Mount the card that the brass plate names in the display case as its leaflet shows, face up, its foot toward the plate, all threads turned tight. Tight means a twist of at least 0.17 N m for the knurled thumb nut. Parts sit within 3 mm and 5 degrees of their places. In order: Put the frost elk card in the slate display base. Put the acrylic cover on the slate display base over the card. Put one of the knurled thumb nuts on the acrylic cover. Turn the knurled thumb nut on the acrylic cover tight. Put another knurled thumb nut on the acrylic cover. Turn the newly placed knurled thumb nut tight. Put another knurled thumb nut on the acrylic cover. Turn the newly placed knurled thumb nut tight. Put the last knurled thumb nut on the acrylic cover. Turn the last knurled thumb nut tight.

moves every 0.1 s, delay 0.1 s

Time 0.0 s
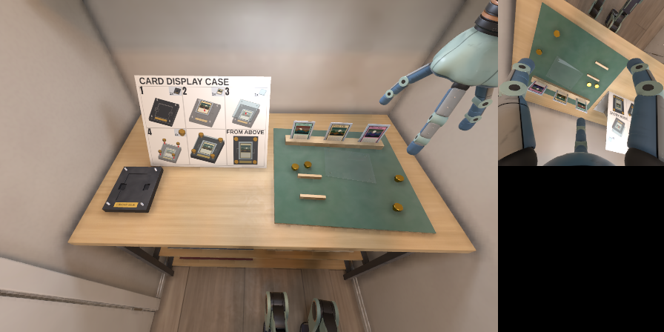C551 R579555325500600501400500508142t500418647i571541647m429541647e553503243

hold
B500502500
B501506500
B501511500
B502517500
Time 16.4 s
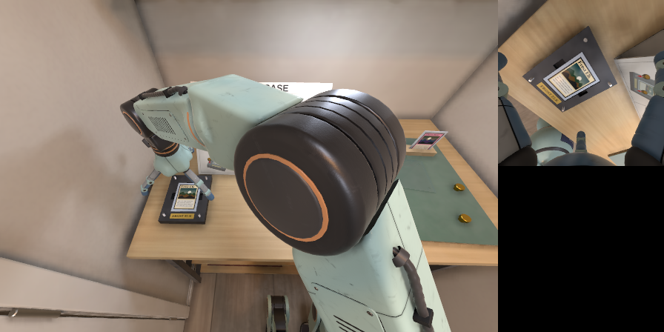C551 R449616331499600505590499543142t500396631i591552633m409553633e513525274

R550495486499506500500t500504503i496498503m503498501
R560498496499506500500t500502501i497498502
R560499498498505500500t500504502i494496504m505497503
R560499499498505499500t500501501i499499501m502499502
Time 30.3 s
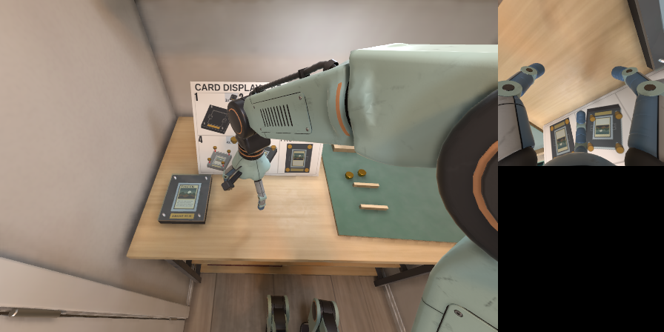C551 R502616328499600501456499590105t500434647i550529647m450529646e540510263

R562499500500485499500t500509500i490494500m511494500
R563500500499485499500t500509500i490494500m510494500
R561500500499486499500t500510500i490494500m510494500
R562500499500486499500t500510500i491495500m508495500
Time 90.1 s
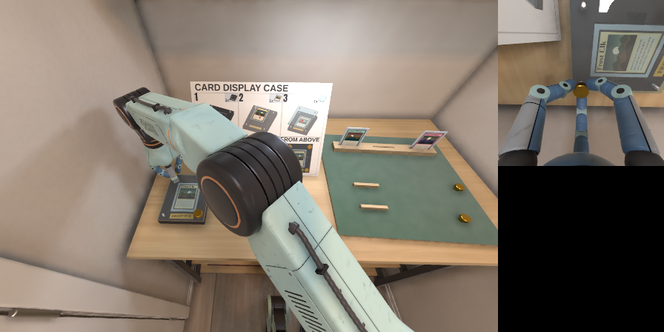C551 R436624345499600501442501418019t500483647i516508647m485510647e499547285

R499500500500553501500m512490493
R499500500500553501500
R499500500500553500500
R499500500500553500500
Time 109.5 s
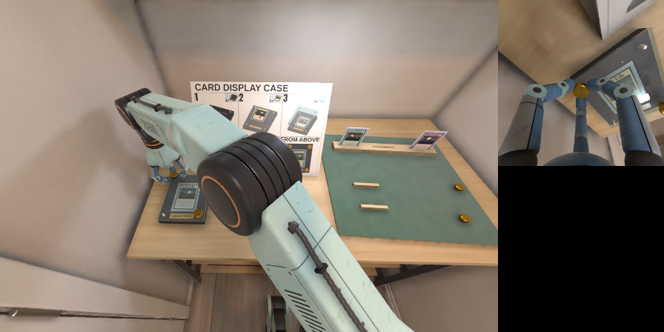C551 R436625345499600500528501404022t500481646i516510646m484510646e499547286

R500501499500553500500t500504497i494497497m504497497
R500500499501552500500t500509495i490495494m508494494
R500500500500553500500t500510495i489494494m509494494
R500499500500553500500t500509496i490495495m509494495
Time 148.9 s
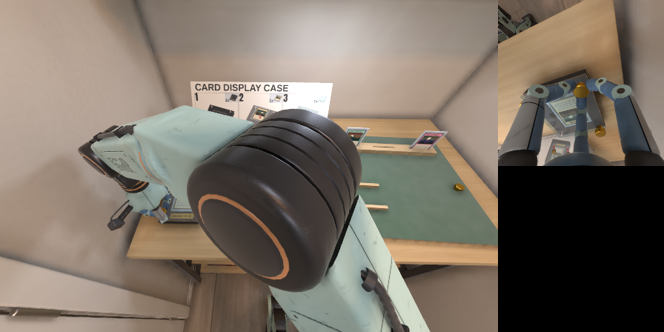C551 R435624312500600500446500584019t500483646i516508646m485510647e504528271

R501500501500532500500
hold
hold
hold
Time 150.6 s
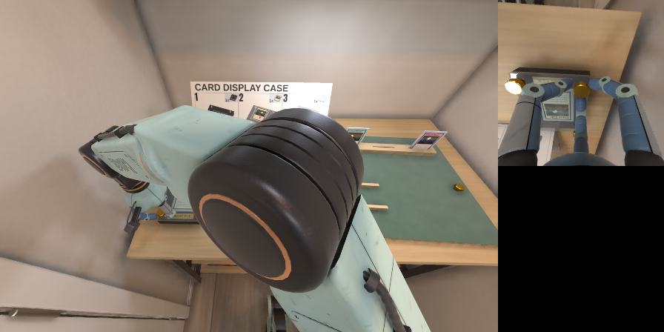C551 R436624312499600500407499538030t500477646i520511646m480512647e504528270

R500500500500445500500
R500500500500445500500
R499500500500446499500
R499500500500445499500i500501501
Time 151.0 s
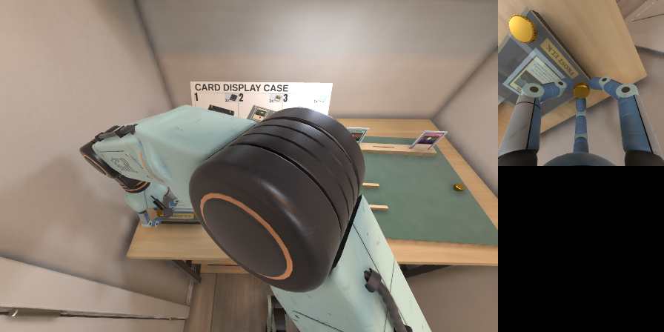C551 R436624312499600500411499455030t500477646i520511646m480512647e504528270

R500500500500444500500
R501500500500445500500
R500500500500445500500
R500501500500446500500
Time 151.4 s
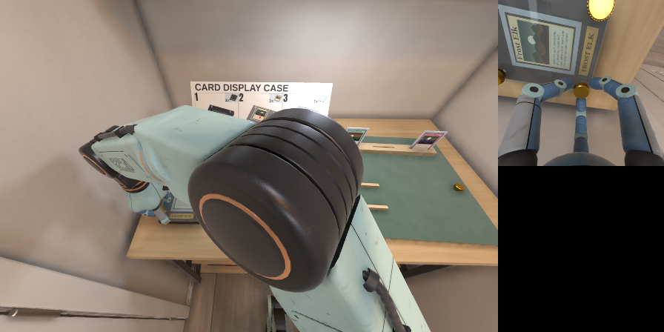C551 R436624312499600500474500403031t500477646i520512647m480512647e504528270

R500501500500445499500
R500500500500445499500
R500500500500449500500
R500500500500468500500
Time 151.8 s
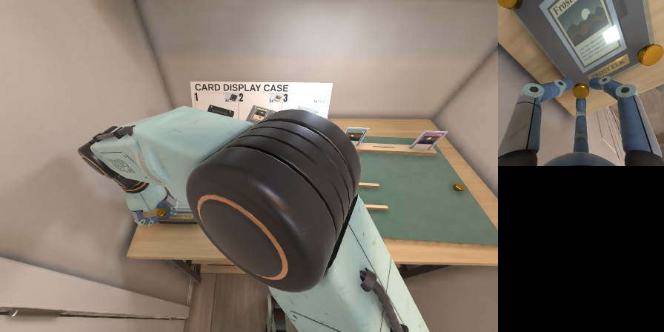C551 R435625312500600501555500416031t500477646i520512647m480512647e504528270

hold
hold
hold
R500500500499502500500t500510501i495497500m505497500
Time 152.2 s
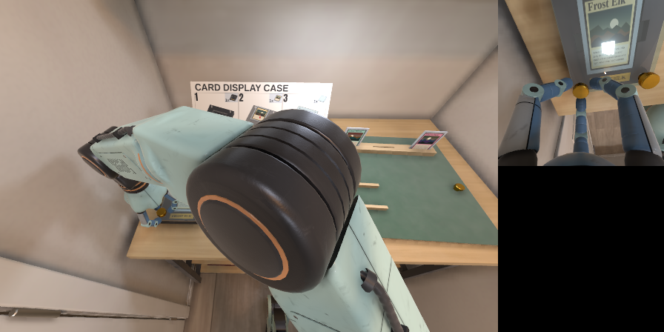C551 R435625312500600501576501435031t500477646i520512647m480512647e504528270

R500500500499507500500
R500500499500525500500t500505500i495497500m505497500
R500500499500545500500t500500499i495496500m501499500
R500501499500553501500t500507497i496498498m504497498
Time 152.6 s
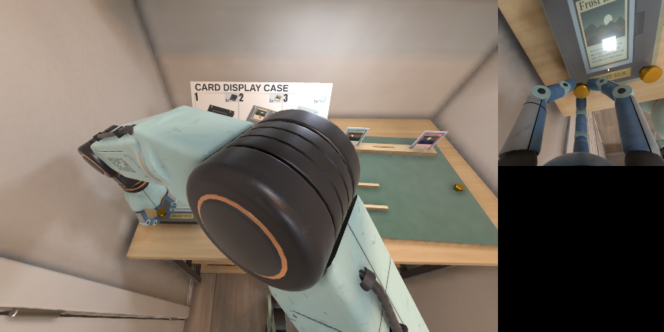C551 R435624312500600500563500422022t500482648i517510647m483510648e504528270

R500501499501555501500t500511496i491496495m508494495
R500500499500555500500t500515494i486495492m513492493
R500500499500555500500i486494493m513492493
R499500499500555500500
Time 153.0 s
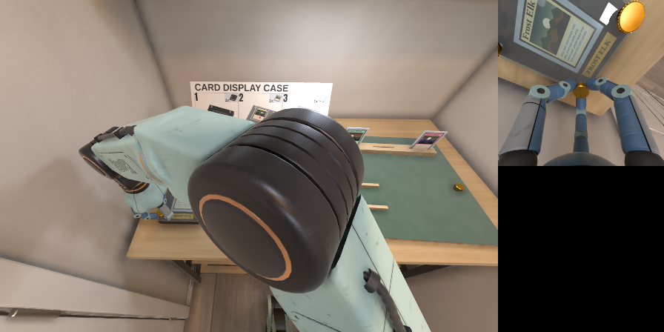C551 R435625312499600500485500401020t500483647i516508647m484509647e504528270

R499500499500556500500
R499500499500555500500
R499500499500554500500
R499500499500555501500
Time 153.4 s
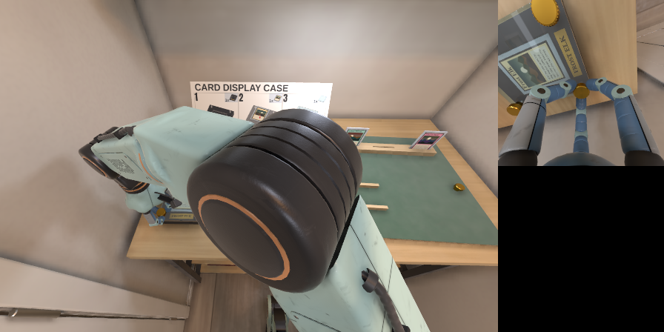C551 R435625312500600501416500445019t500483647i516508647m484510647e504528270

R499500500501555501500
R499500500500555500500
R499500500500555500500
R499500500501554500500m512491493
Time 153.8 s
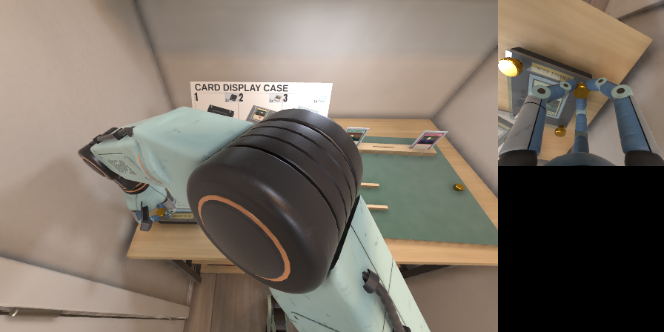C551 R435625312500600501403500526019t500484647i516509647m484510647e504528270

R499500500501555501500
R499500500500555501500
R499500501500552501500
R500500501500531500500
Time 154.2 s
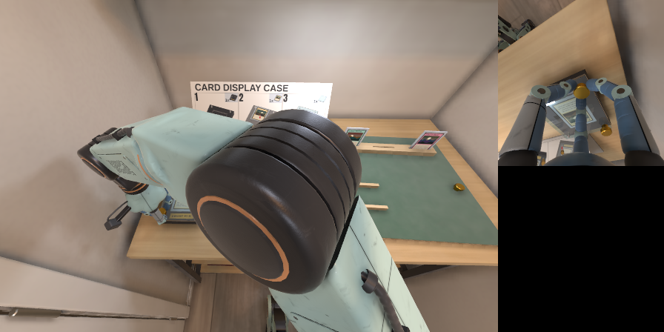C551 R435625312500600501455499589019t500484647i515509647m484510647e504528270

R500500501500511500500
hold
hold
R500500501500498500500t500509496i490496495m510493495
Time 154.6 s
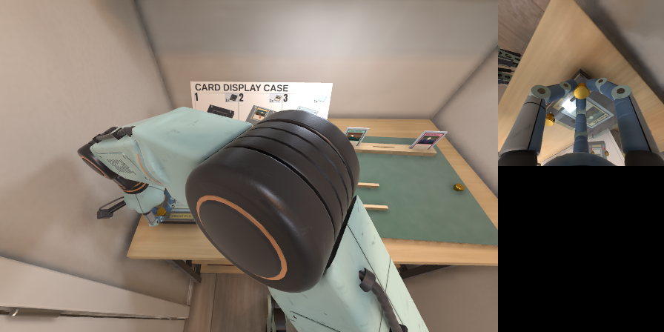C551 R435625312500600500482500598019t500484647i515509647m484510647e503528271

R501500501500493500500t500503499i496498499m503498499
R501500501500474500500t500499500i501500500m499501500
R501500501500454500500t500497500i503501500m497502500
R501500501500445500500t500495500i504502500m496503500
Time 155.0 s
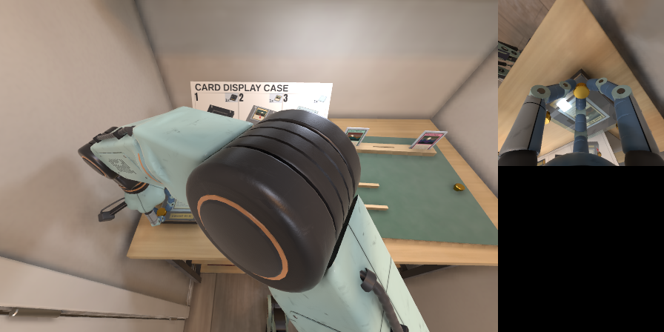C551 R435625312500600500465500594021t500482648i516509647m483510647e504528271

R501500501500444500500t500493499i505503500m495503500
R501500501500445500500t500495499m498501500
R500500500500445500500t500498499i501501499
R500500500500444500500t500501500
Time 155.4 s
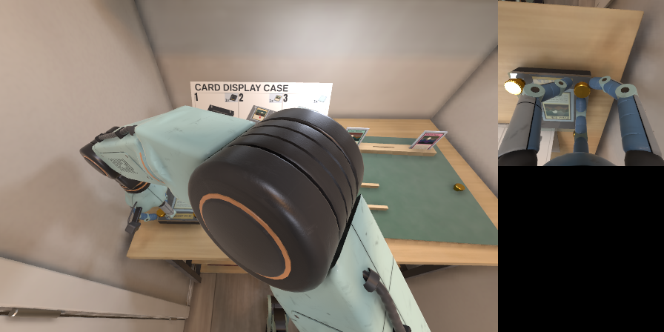C551 R436625312499600501407499537033t500476647i521512647m479512647e504528271

R500499500500445500500t500501500i499499500
R500499500500445499500m501500500
R500500500500445499500
R499500500499445500500
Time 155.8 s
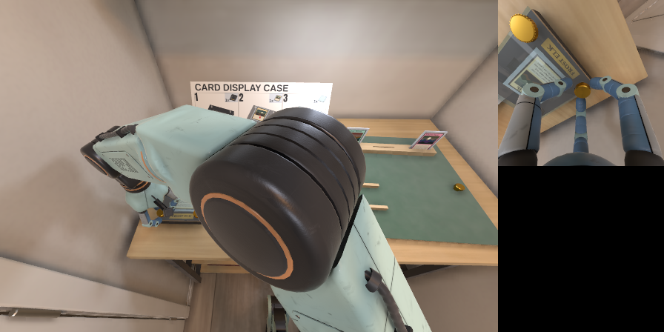C551 R436625312499600501411500455032t500476647i521512647m479512647e504528270

R500500500499445500500
R500500500500445500500
R500500499500445500500
R500500499500445500500
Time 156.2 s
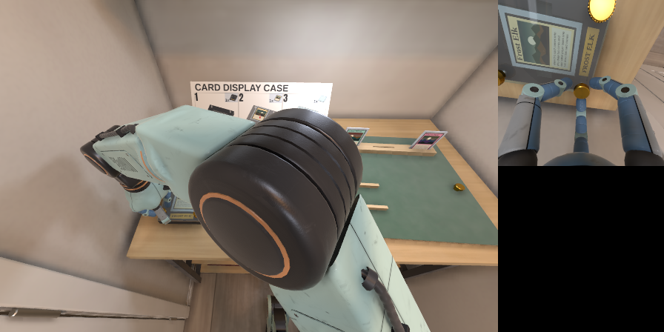C551 R436625312499600500474500403031t500476647i520512647m480512647e504528271

R500500500500445500500
R500500500500445500500
R500500500500449500500
R500500500500468500500
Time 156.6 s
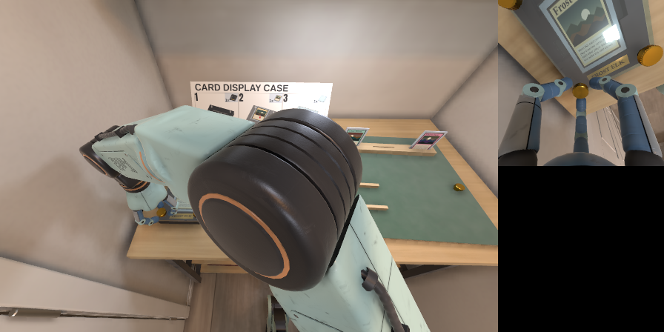C551 R436625312500600500555500417031t500476647i520512647m480512647e504528271

R500500500500489500500
hold
hold
R500500500500502500500t500506500i495497500m505497500
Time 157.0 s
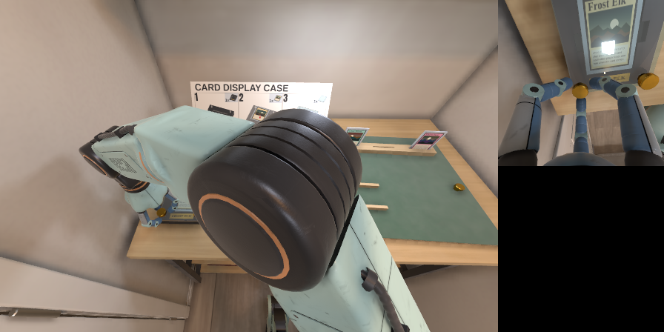C551 R436625312500600500577500436031t500476647i520512647m480512647e504528271

R499500500500507500500t500511500
R499500500500526500500t500505500i495497500m505497500
R499500499501545500500t500500499i495497499m501499499
R500500499501553500500t500504498i496498498m504497498
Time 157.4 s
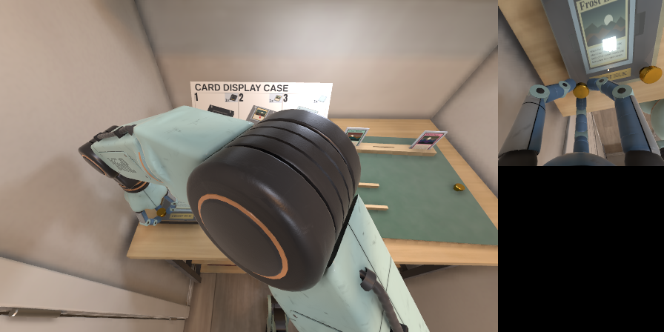C551 R435625312500600500563500423022t500482648i517509647m483511648e504528271

R500500499500556500500t500509497i491497496m508495496
R499500500500555500500t500513495i487495493m512493494
R499500500500555500500t500513495i486494493m512492494
R500500499500556500500
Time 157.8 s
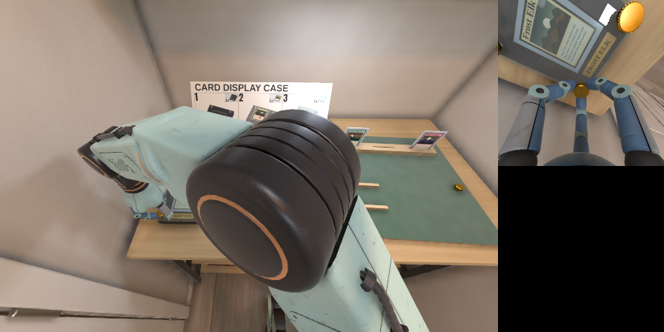C551 R435625312500600500486500401020t500483647i517508647m485510647e504528270

R500500499500556500500
R499500499501555500500i486494493
R499500499501555500500
R499500499500556501500
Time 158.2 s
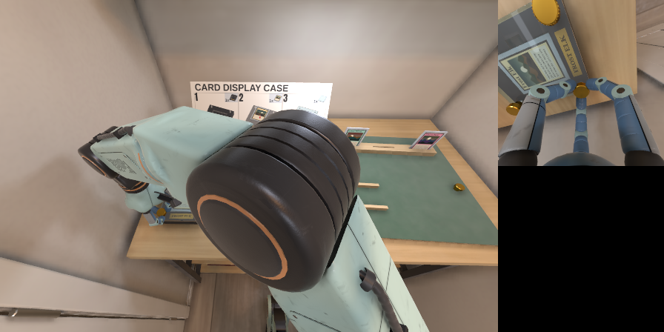C551 R435625312500600501417500445019t500483647i516508647m485509647e503528270

R499500500500555501500
R499500500500555500500
R499500500500555500500
R499500500500556501500
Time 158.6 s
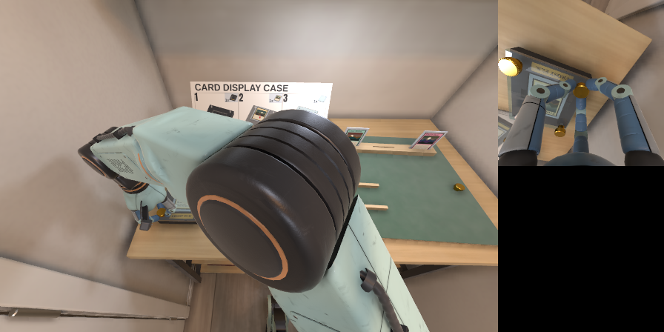C551 R435625312500600500403500526019t500483647i516508646m484509647e503528270

R499500500501556501500
R499500500501556500500
R499500500500552500500
R500500501500532501500
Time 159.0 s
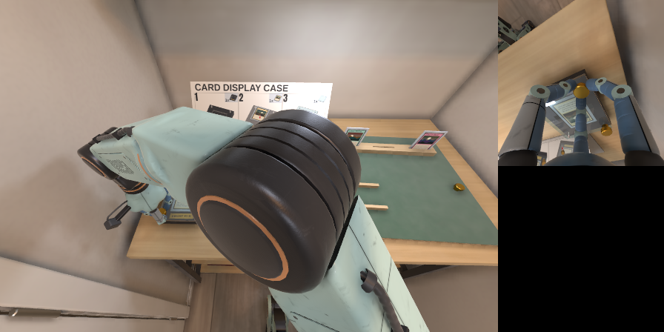C551 R435625312500600501456499590019t500483647i516508646m484509647e503528270

hold
R500500500500501500500
hold
Rt500508496i490495495m510494495
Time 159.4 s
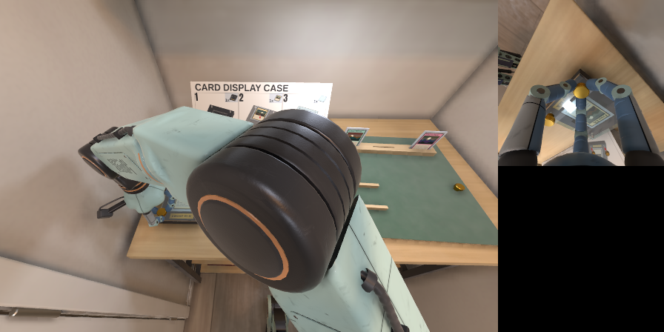C551 R435625312500600500483500599019t500483647i516509647m484510647e504528270

R500500501500498500500t500503499i496498499m503498499
R500500501500493500500t500499500i501500500m499500500
R501500501500475500500t500497500i503502500m497502500
R501501501500455500500t500495500i504503500m496503500
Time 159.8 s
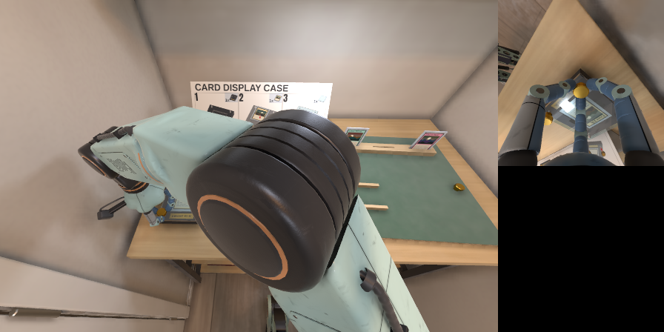C551 R435625312500600500473500596022t500481648i517509647m482509647e504528271

R501500500500447500500t500494499i505503499m496503499
R500500500500444500500i503502500m498501500
R500500500500444500500t500499500i501501500
R500500500500445499500t500501500
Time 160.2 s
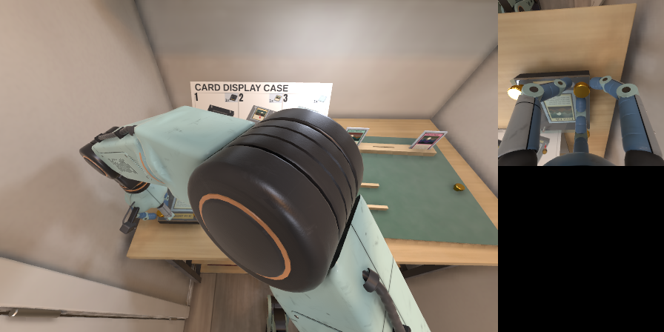C551 R435625312499600501412499547032t500475647i521512646m479512647e504528270

R500500500500444499500t500501500
R500500500500445500500
R500500500500445500500
R500500500500446500500
